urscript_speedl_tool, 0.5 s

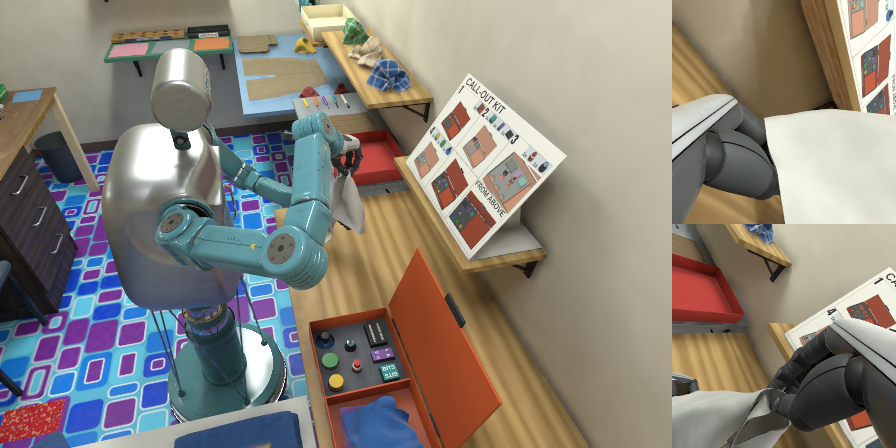R 24 605 880, 6 99 15, 67 -15 73, 0, tips 13 45 122, 20 56 125, 4 56 124. L 37 840 943, 28 -25 -93, -95 -21 -23, 0, tips 15 -39 126, 22 -50 126, 5 -46 125. Base. Camera 1012, 0 66 75, 100 0 0

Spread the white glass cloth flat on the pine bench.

speedl(in_tool([-0.041, -0.050, 0.082, 0.11, 0.04, -0.42]), a=5) # right
rq_move(254) # right
set_thumb([0.000, 0.000, 0.000]) # right
set_index([0.000, 0.000, 0.000]) # right
set_middle([0.000, 0.000, 0.000]) # right
speedl(in_tool([0.045, 0.008, -0.064, -0.54, -0.45, 0.10]), a=5) # left
rq_move(254) # left
set_thumb([0.000, 0.000, 0.000]) # left
set_index([0.000, 0.000, 0.000]) # left
set_middle([0.000, 0.000, 0.000]) # left
set_base([0.000, 0.000, 0.000])
